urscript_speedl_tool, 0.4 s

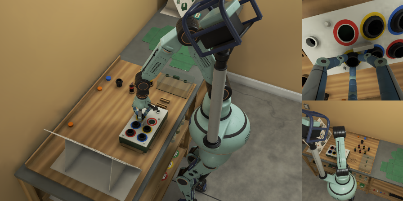R -30 1361 1187, -4 100 -1, -92 -4 -38, 29, tips 0 -22 146, 20 12 147, -20 12 147. Base. Camera 2313, 1 72 69, 100 -2 0

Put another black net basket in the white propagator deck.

speedl(in_tool([0.000, 0.000, 0.009, 0.00, 0.00, 0.00]), a=5)
rq_move(229)
set_thumb([0.000, -0.026, 0.012])
set_index([0.043, 0.020, 0.022])
set_middle([-0.038, 0.029, 0.023])
set_base([0.000, 0.000, 0.000])
